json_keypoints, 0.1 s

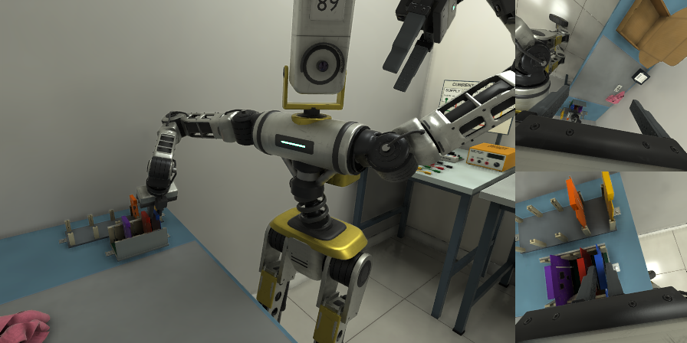R 291 -403 98, -10 -48 -87, -98 20 0, 18. L 214 265 547, 31 -23 -92, 94 19 27, 110. Base. Camera 720 447 561, -69 -64 -33, -69 73 1
{"right": {"points": [302.9, -346.0, 203.3, 310.0, -406.8, 98.4, 273.0, -399.3, 98.4]}, "left": {"points": [176.0, 293.2, 657.9, 274.9, 277.7, 565.2, 152.3, 253.0, 529.6]}, "base": [0.0, 0.0, 0.000]}

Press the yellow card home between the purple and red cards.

{"right": {"points": [302.7, -347.0, 224.6, 309.7, -407.8, 119.7, 272.8, -400.3, 119.6]}, "left": {"points": [176.0, 293.4, 657.5, 274.9, 277.9, 564.8, 152.3, 253.2, 529.2]}, "base": [0.1, 0.0, 0.000]}
